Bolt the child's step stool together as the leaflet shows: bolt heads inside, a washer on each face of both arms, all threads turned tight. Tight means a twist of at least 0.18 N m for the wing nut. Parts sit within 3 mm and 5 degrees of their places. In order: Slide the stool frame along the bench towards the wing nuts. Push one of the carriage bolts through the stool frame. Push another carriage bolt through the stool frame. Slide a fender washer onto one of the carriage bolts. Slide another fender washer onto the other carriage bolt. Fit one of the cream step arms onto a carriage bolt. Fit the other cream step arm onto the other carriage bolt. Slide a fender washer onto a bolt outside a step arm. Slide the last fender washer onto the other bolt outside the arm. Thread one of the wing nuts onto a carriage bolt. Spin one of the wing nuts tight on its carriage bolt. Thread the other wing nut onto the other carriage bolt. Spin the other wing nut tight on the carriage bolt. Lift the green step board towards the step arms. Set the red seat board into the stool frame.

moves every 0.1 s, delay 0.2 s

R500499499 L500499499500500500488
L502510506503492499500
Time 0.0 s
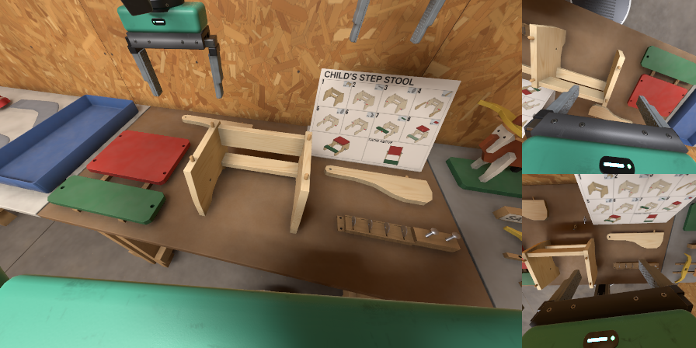C551 R566536360500600500600500494110e619495285 L469551335501600500400501506110e384510299

L505527516508480498484
L511541524512471498500
L516546527512468497488e514502513
L523545527510467497500e523500518
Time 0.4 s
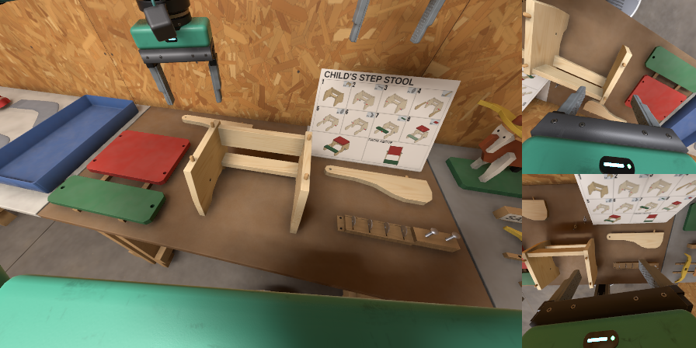C551 R566536360500600500600500494110e619495285 L471561341501600510402503482086e385511301

L529543526507466496488e533500524
L534536524503466496500e541501527
L536529521500466496493e545501527
L537521517497466496500
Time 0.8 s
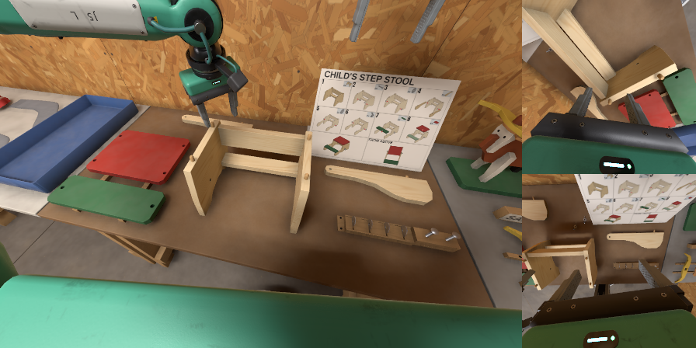C551 R566536360500600500600500494110e619495285 L484580353498598518426510434055e397511310

L537513514494467496500
L537510511491468495500
L536510508489469494500
L527509505491477495500
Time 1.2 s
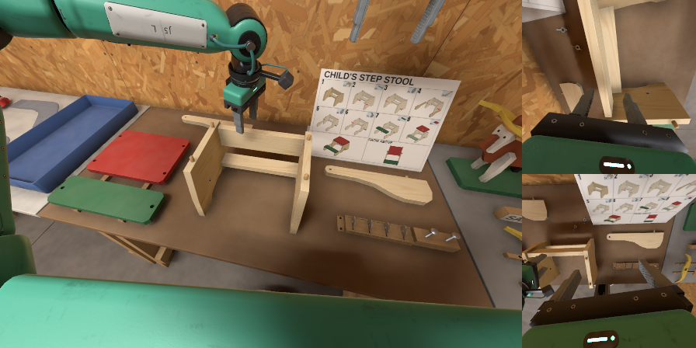C551 R566536360500600500600500494110e619495285 L497586359496600508460506409055e415513319

L512504502496489498500
hold
hold
hold
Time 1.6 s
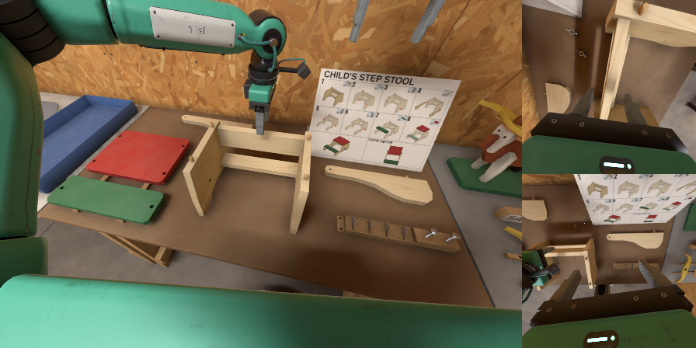C551 R566536360500600500600500494110e619495284 L504588361499600500480499402055e422516323

hold
hold
hold
R499499498
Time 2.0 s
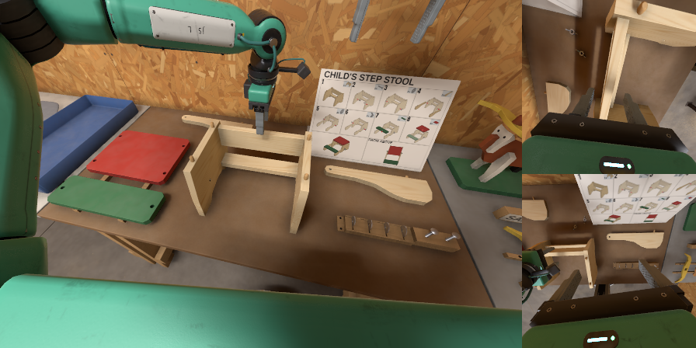C551 R566536360500600500600500494110e619495285 L504588361500600500480500402055e422516323

L498498498
hold
hold
L499502499
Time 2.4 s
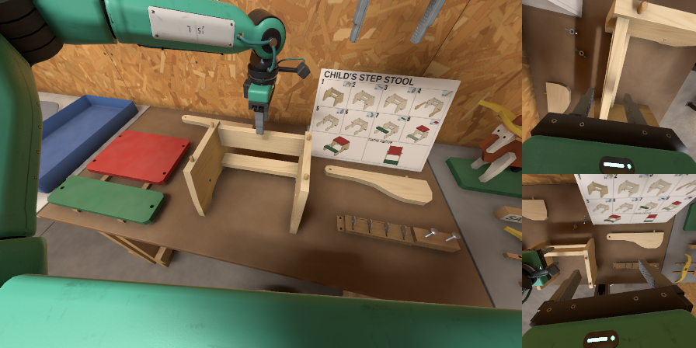C551 R566536360500600500600500494110e619495285 L504588361500600500480500402055e421516323

L498516500e501506503
L496531500501500499500e499513506
L496533500e499515507
L497524500e500513506
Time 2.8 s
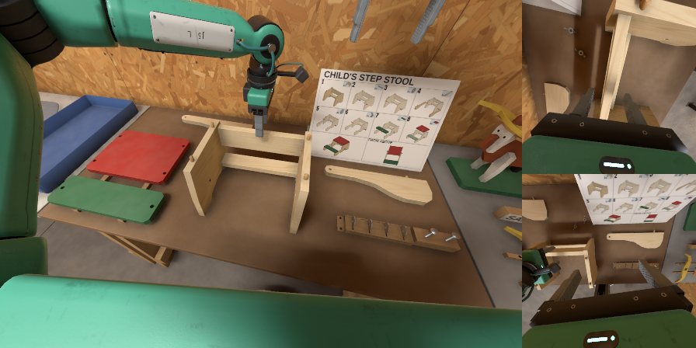C551 R566536360500600500600500494110e619495285 L503594361500600501480501402055e421518324

L499511499e502506503
L500503498
hold
hold
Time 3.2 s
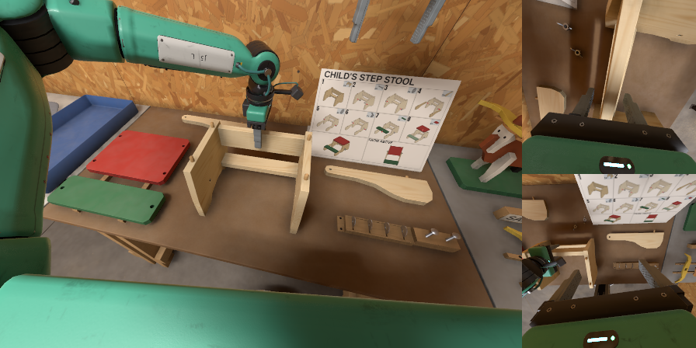C551 R566536360500600500600500494110e619495284 L503601361500600501480501402055e421521325

L499500499500500500460
L499500499500500500460
L500499499500500500460
hold
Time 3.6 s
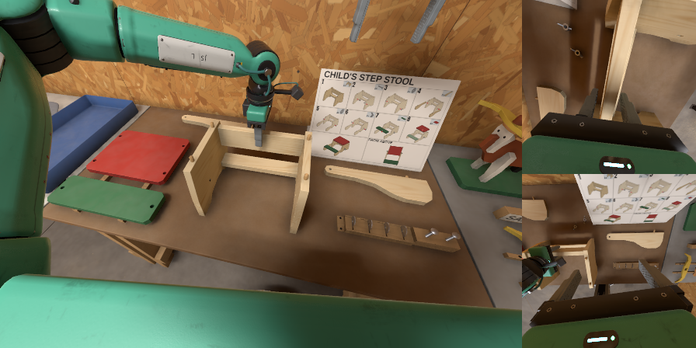C551 R566536360500600500600500494110e619495285 L503601361500600501480501402019e421521325

hold
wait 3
L508499505500501500500
L516499511
L523498511
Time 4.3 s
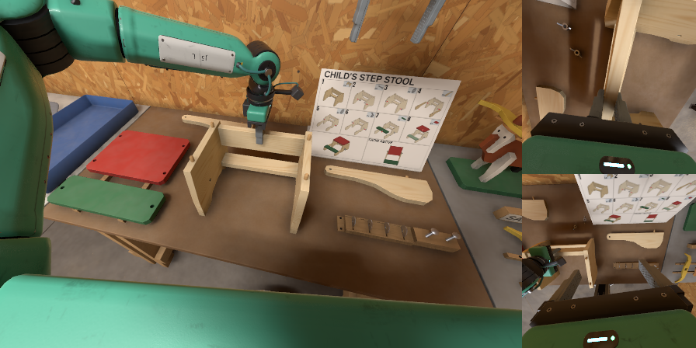C551 R566536360500600500600500494110e619495285 L503601361500600500480500402019e422521325

L525498507500500500500
L521497505
L515497506
L509497509
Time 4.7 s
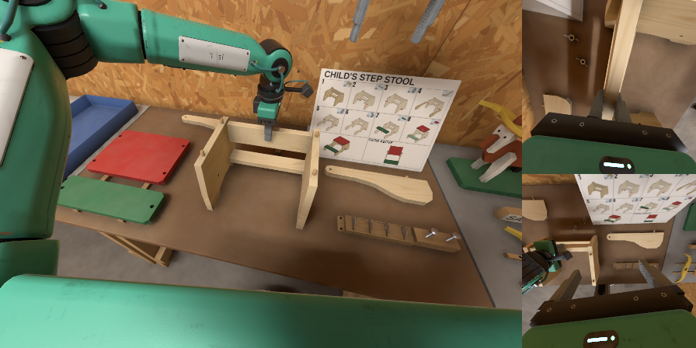C551 R566536360500600500600500494110e619495284 L511602365499600500478500402019e431523327

L504497510
L502496511
L501497510
L501497506
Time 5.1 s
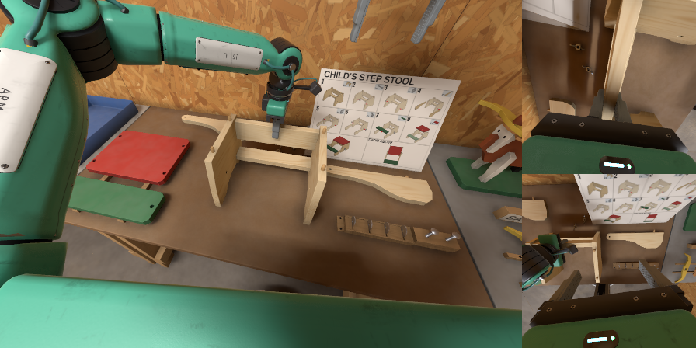C551 R566536360500600500600500494110e619495284 L515602370500600500479500402019e435525329

hold
hold
hold
hold
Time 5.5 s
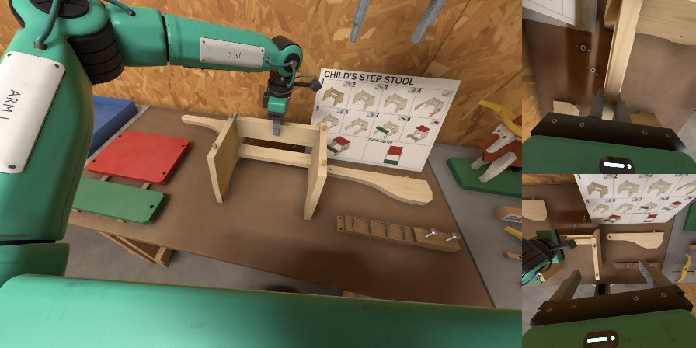C551 R566536360500600500600500494110e619495284 L516602372500600500479500402019e436526329

hold
hold
L499495498
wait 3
L499496498
L499496497499500500525
hold
hold
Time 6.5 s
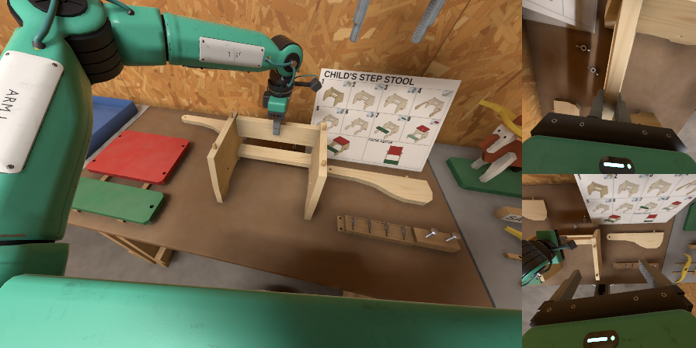C551 R566536360500600500600500494110e619495284 L516601372500600501479501402019e436525329

hold
hold
hold
hold
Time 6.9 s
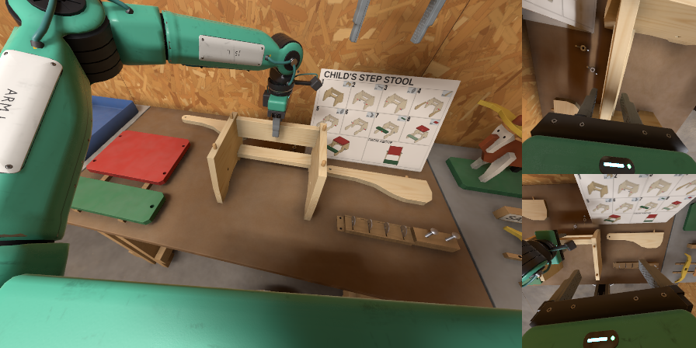C551 R566536360500600500600500494110e619495285 L516600372500600500479500402044e436525329

hold
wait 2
L499500499
L499501499
hold
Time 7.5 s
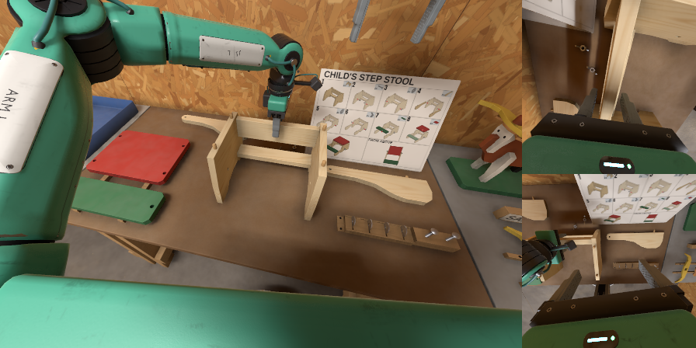C551 R566536360500600500600500494110e619495285 L516601372500600500479500402044e436525329

hold
hold
L499479499
L499458499e501482493
L499445499e502476490
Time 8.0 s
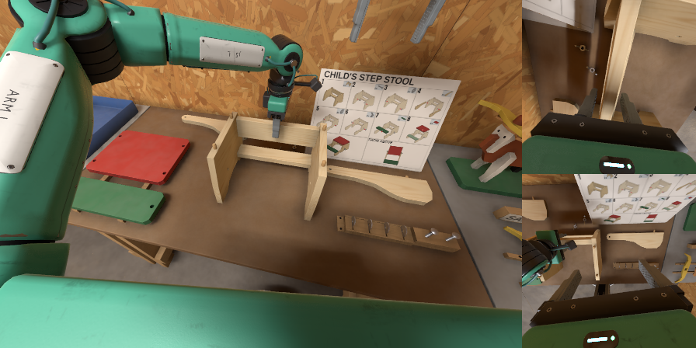C551 R566536360500600500600500494110e619495284 L516599372500600500479500402044e436525328

L499448498
L499466499
L499487500
hold
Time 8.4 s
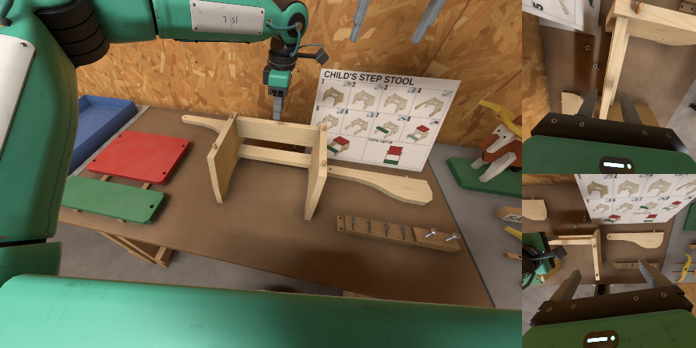C551 R566536360500600500600500494110e619495285 L516580372500600500479500402044e436516325

hold
hold
L499499498
hold
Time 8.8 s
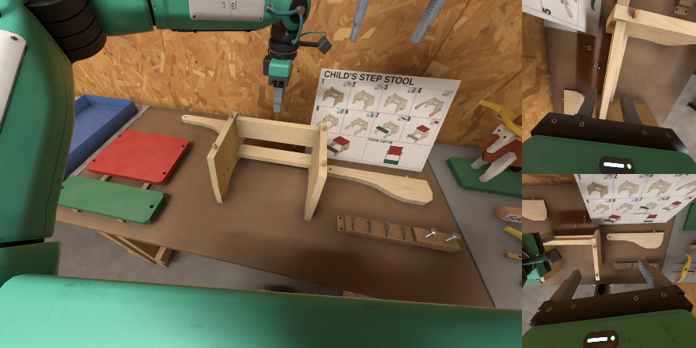C551 R566536360500600500600500494110e619495284 L516579372500600500479500402044e436516325

hold
B499500500
B492496502
B480489504
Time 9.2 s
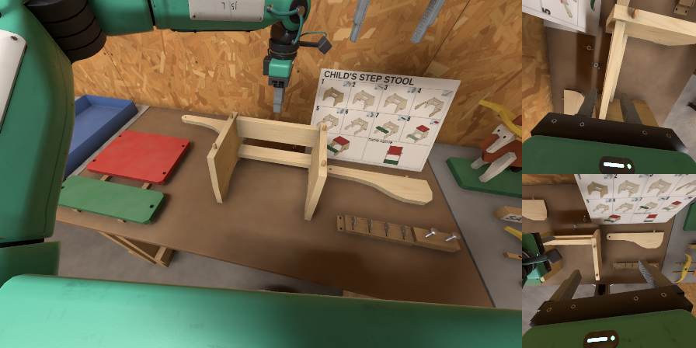C551 R566536360500600500600500494110e619495284 L516579372500600500479500402044e436516325

B466482507
B455477509
B450475510
B451475509
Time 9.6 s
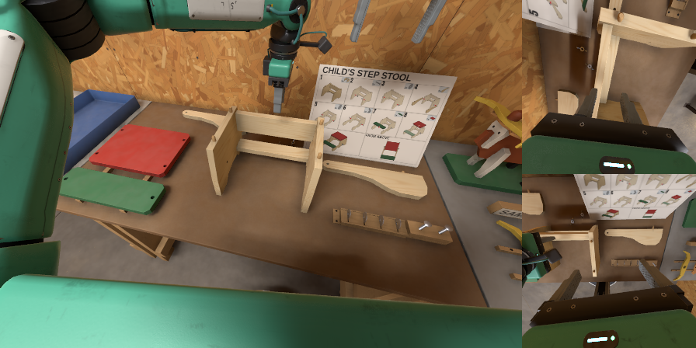C551 R566536359500600500600500494110e619495283 L516579371500600500479500402044e436515323

B457478508
B468484506
B482491504
hold
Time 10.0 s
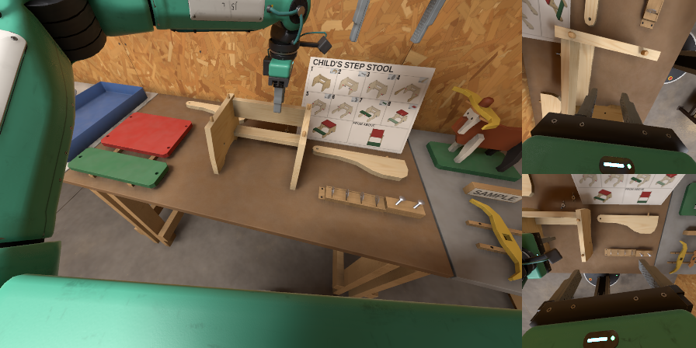C550 R566536361500600501600500494110e618496286 L515579373500600500479500402044e435516326

hold
hold
hold
hold
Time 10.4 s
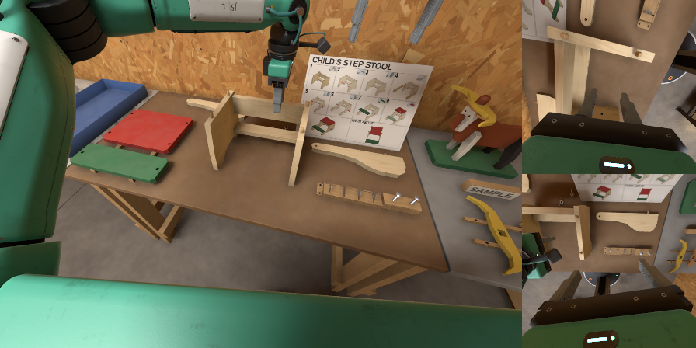C551 R566536360500600500600500494110e619495284 L515580372500600500479500402044e436516324

hold
hold
hold
R511517488509506493489
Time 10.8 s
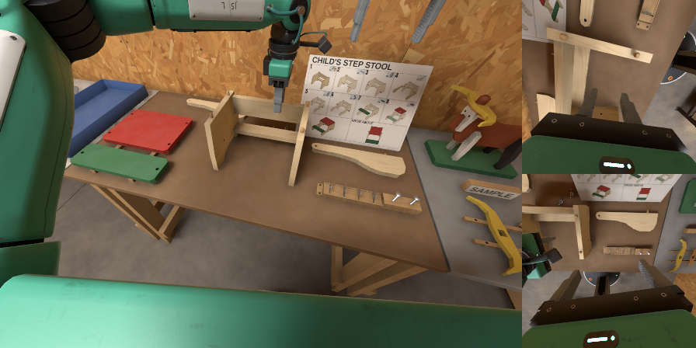C551 R566536360500600500600500494110e619495285 L516579372500600500479500402044e436516325

R524534475518510487479
R528544469523508490500 L500497496
R524546473524502497489e550530468
R521551479519497504500e552544473
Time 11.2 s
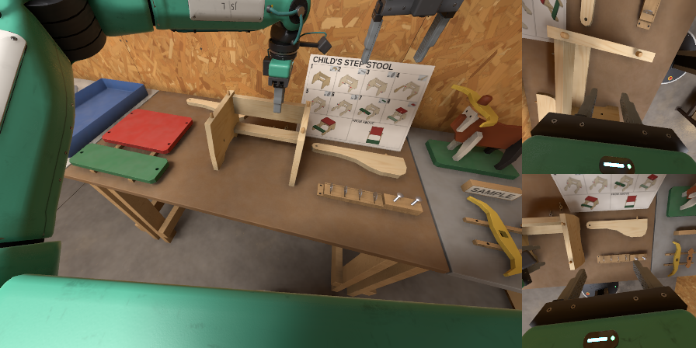C551 R574548353513597520598490483089e630496273 L516579372500600500479500402044e436516325

R520554484511495508490e547548476
R521555486499495510500e539551483
R522555487489495511489e531553492
R525554489479496512500 L498499499
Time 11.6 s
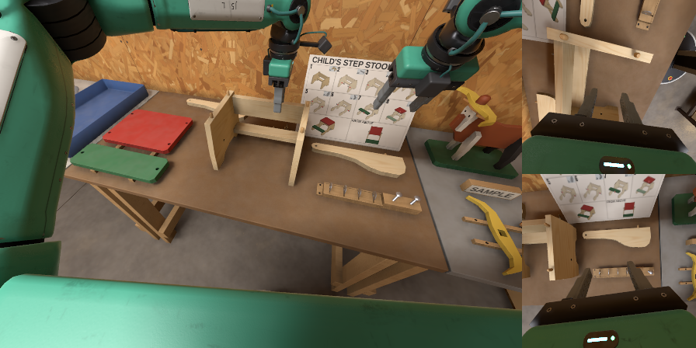C551 R582570345502593537599502488068e650516263 L516579372500600500479500402044e436516325

R527551492472498511489
R525545493467499509500
R523538494466500507491e492519533
R522533495465501505500
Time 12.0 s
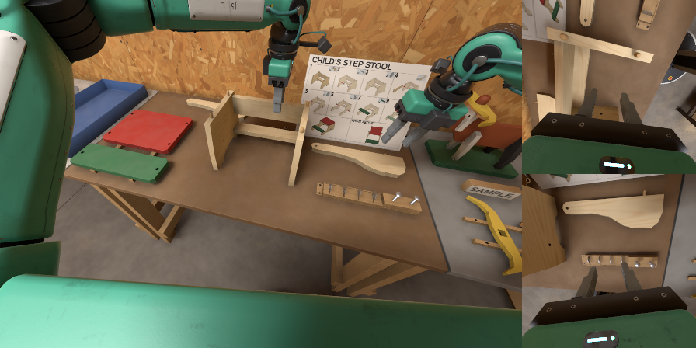C551 R595594342485599494598514487038e655530266 L515579372500600500479500402044e436516325

R522530495465501503500
R520526495465501502500
R519523495465502501500
R518523493465502500500e471521546
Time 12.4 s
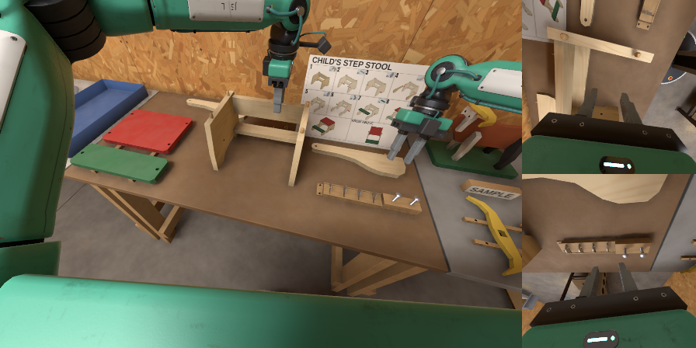C551 R603606340480586452597511480037e648537282 L515579372500600500479500402044e436516325

R515522491467502499500
R508513493480501499500
R502504496493500499500
hold
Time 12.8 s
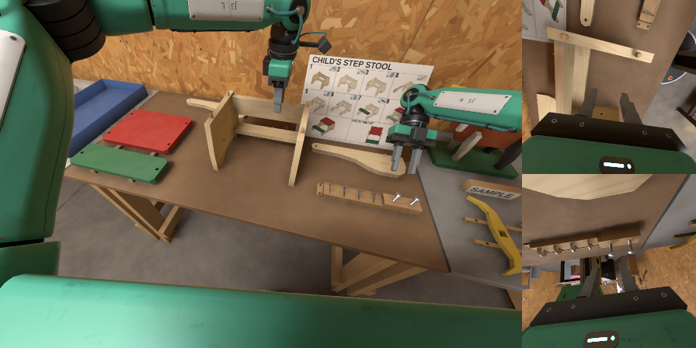C551 R610614337478558421597501474037e639546296 L515579372500600500479500402044e436516324

R499498498500500499500
hold
hold
hold
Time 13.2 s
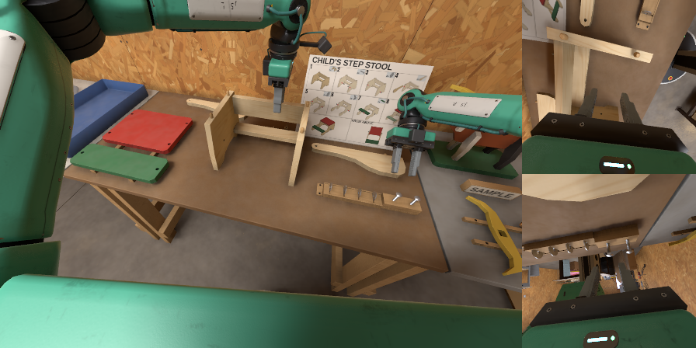C551 R610614337479557421597500474037e639546297 L515579372500600500479500402044e436516325

hold
hold
hold
R499498498
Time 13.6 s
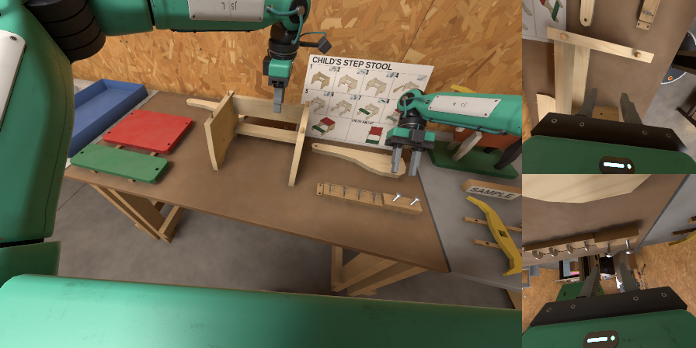C551 R610614337479557421597500474037e639546297 L515579372500600500479500402044e436516325

hold
R498498498
R498498498
hold
hold
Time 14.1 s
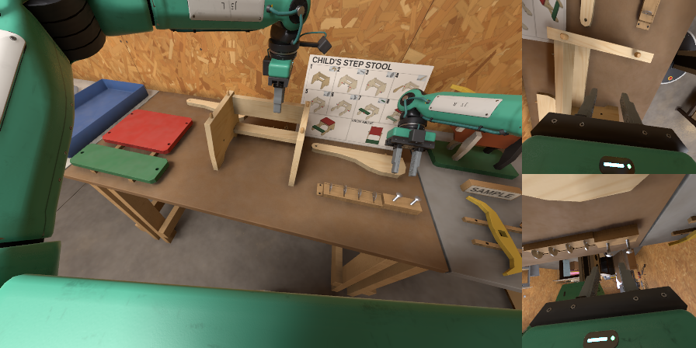C551 R610614337479557421597500474037e639546296 L515579372500600500479500402044e436516325

R497508488
R494516476
R493521470501500500500
R494518474e508503491
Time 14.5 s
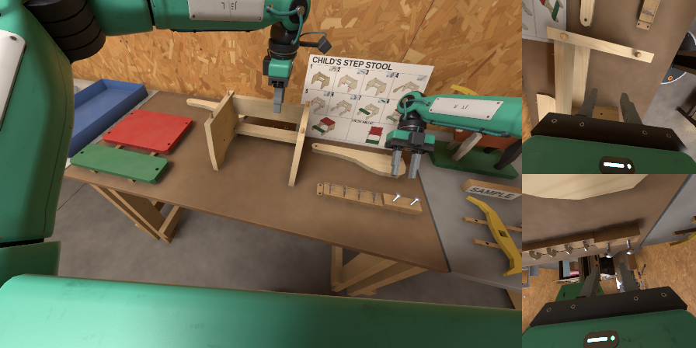C551 R609617332479557421597500474037e642547293 L515579372500600500479500402044e436516324

R495514480
R495508487
R497503493
hold
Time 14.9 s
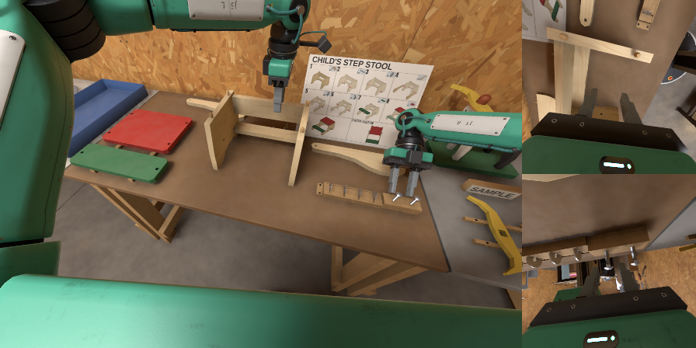C551 R607624324479558421597500474037e645547289 L515579372500600500479500402044e436516325

hold
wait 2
R499500500
R500500501
R500500501
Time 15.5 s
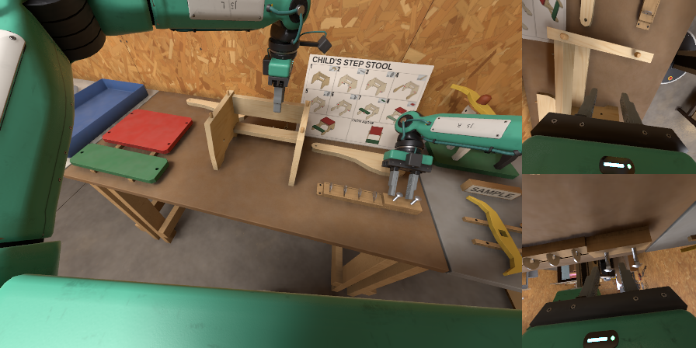C551 R607624324479558421597500474037e645548289 L515579372500600500479500402044e436516325

hold
hold
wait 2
R499499499500500499463
hold
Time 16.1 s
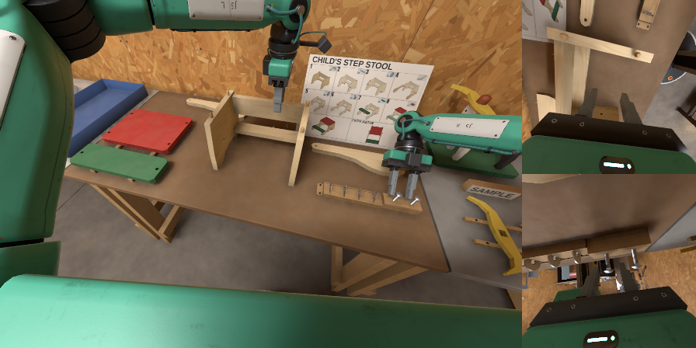C551 R607624324479558421597500474037e645548290 L515579372500600500479500402044e436516325

hold
hold
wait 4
R499485499 L477496491504499500500
R499471499 L456493483507498501500
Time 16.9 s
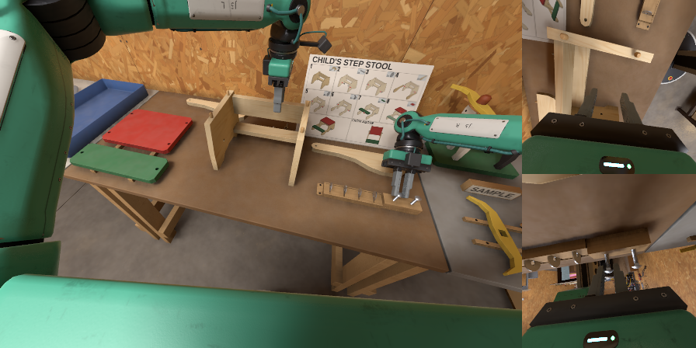C551 R607624324479558421597499474017e645548290 L515579372500600500479500402044e436516325

R497457498503504499500e507482486 L443489479507498501500
R496453497505510497500e511479478 L445489479506498501500
R494458498510518495500e516481469 L446489480505499501500
R491467500513526493500e520489461 L447489480504499501500
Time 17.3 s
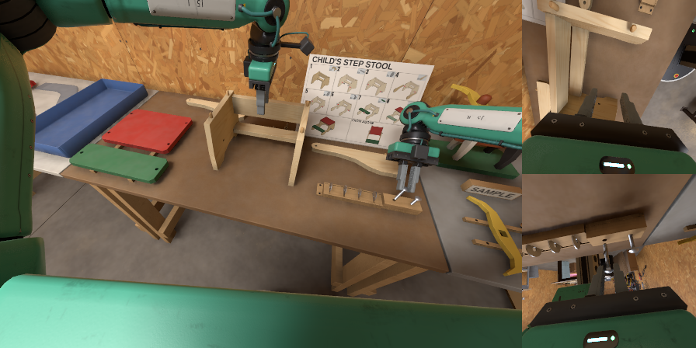C551 R607610324475561425595499468017e649541283 L496576364498600509481509402044e415509317

R487472502514530492500e522501458 L447488481
R483474504514531492500 L446487480502500500500
R481476506515531493500 L445487480502500500500e453502469
R479476508514532494500 L445487480502500500500e455505467
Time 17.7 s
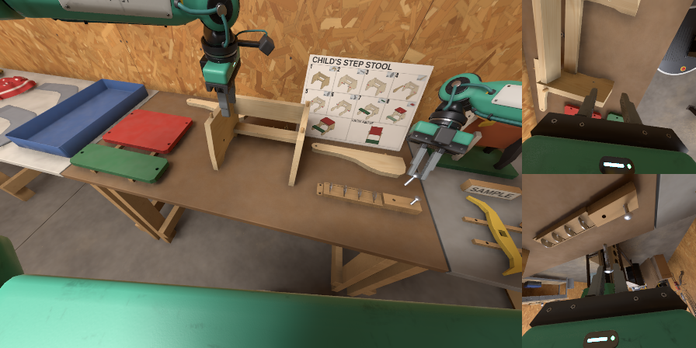C551 R603599325460575448578499438017e658540266 L477572357498599514482513403044e393508306

R477477510513532494500 L446487480501501500500e457509466
R476478512512532494500 L447487481
R475479513512532495500 L447487481500501500500
R475480514511532495500 L446486481500501500500
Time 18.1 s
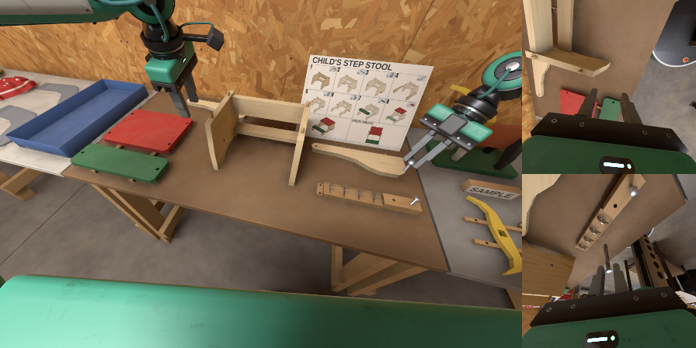C551 R594589329452587485543508410017e662540253 L455567349499599517481516403044e374512291

R475481513510530496500 L447486480500501499500e465522463
R475483513508528497500 L451488482500501499500e470522465
R475485513507527498500 L468492488
R476487513507525498500 L488497496
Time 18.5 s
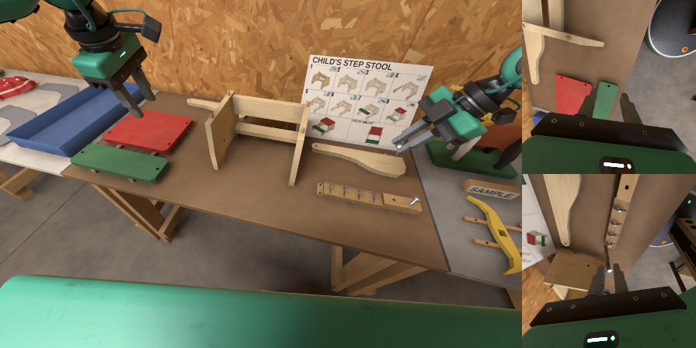C551 R584581335459589519501522402017e662536251 L434562341501599517479517404044e359522275

R478489513506525499500e489480518
R479490512505524500500
R477490511505524500500
R475490512505524500500
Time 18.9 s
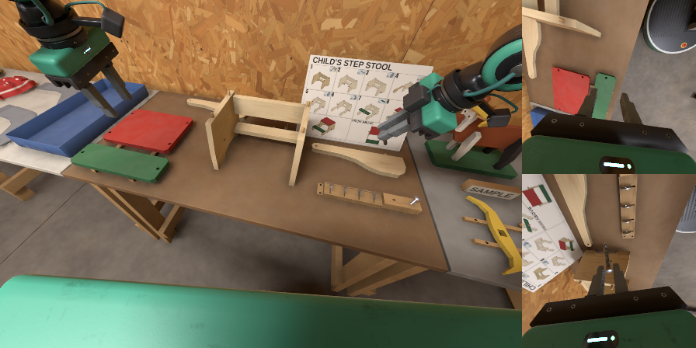C551 R574576341472588540467530410017e657527258 L428561340501599517479517404044e357523273

R475491512504524500500 L499499498
R474492513503525501500
R473493513503526502500e460463534
R471495514502528503500e453464536
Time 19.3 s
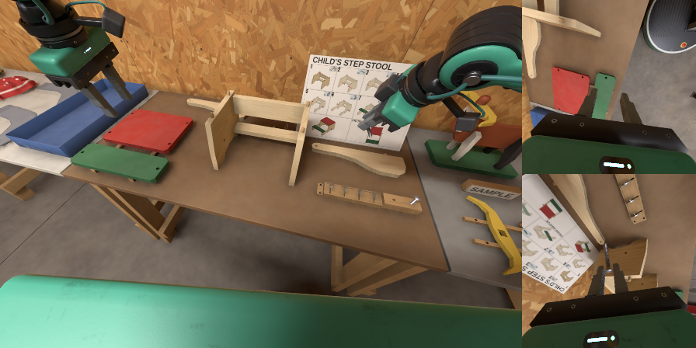C551 R564572346488585552439535429017e646514270 L428560339501599517479517404044e357523273

R467496515502530504500e446467538
R464498516501532505500e440473540
R462500517501533507500e437479539
R462503517500534508500e439486537
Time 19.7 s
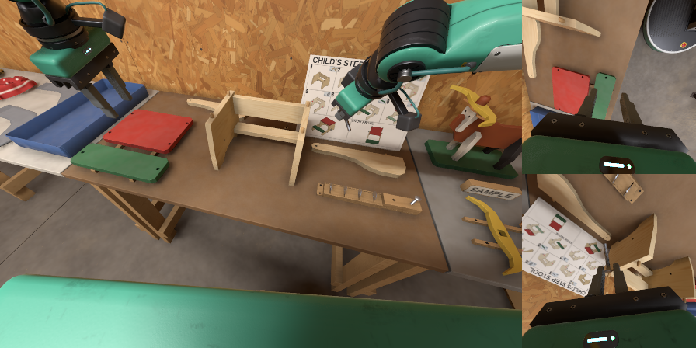C551 R551571353507583555415534460017e624500285 L428561339501599517479517404044e357523273

R462506516499534510500e441494535
R462508515498534511500e445502532
R463511515497533512500e451509529
R463514514497532514500e457513527
